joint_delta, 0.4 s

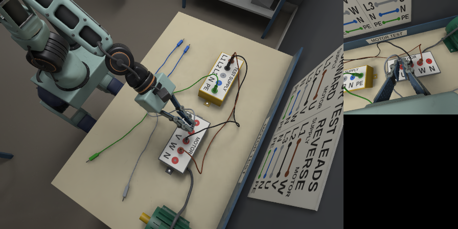R joints -24 4 -20 130 -57 4 59, 562 23 129, 70 -2 -71, 1 -100 4, 11. Torso joints 233. Base. Camera 631 -142 700, -21 28 -94, 86 50 -5

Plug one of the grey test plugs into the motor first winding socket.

R116567080519351403713489 B500500500
